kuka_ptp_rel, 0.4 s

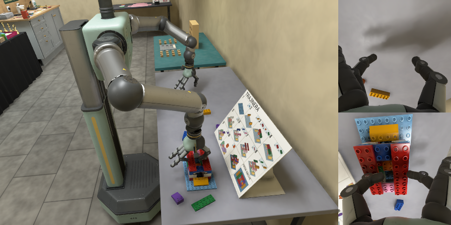R joints 90 78 -117 111 -65 -9 -60, 390 -444 824, 0 0 -100, -100 -1 0, 44, tips 0 -30 128, 23 98 133, 0 31 131, -23 102 130. L joints 78 49 -99 104 -74 -13 -13, 475 259 820, 0 1 -100, 92 39 1, 76, tips 0 48 145, 23 -102 129, 0 -46 146, -23 -101 131. Torso joints 758. Base. Camera 273 -1119 1558, 3 82 -57, 100 -7 -6

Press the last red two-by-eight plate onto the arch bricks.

R: PTP_REL {A1 -0.11, A2 -1.11, A3 -0.05, A4 -1.04, A5 -0.65, A6 1.00, A7 -0.22}
R: GRIP(42.3)
R: SET_index({index_x 0.0, index_y 1.6, index_z -0.8})
R: SET_middle({middle_x 0.0, middle_y -2.6, middle_z -0.9})
R: SET_ring({ring_x 0.0, ring_y 0.8, ring_z -1.1})
L: PTP_REL {A1 -0.02, A2 -0.04, A3 -0.01, A4 -0.11, A5 0.02, A6 0.03, A7 -0.06}
